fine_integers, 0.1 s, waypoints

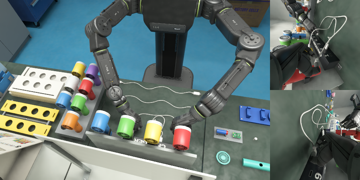R 691 -70 823, 64 -1 -77, 1 100 -1, 6, tips 14 25 91, 15 50 92, 6 38 52, -8 37 46, -19 36 42. L 709 136 911, 64 -1 -77, 1 100 0, 5, tips 13 -24 92, 16 -44 93, 6 -38 52, -8 -37 46, -18 -35 42. Base. Camera 1002 109 1701, -51 -21 -83, -24 97 -10
69100,-7019,82283,87,24420,-104,647,1357,2520,9070,1489,5018,9241,565,3836,5219,-839,3688,4622,-1899,3556,4193,70863,13590,91145,62,24421,-81,473,1251,-2400,9196,1579,-4448,9281,567,-3819,5174,-845,-3675,4590,-1825,-3534,4200,0,0,0

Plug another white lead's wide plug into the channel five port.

70037,-7168,82429,526,24546,376,0,1440,3734,8434,1813,3683,8418,565,3834,5071,-845,3701,4609,-1879,3557,4186,71827,13814,91209,61,24838,311,0,1171,-3312,8534,1973,-2632,7795,567,-3819,5274,-845,-3675,4690,-1791,-3533,4207,-22,0,2
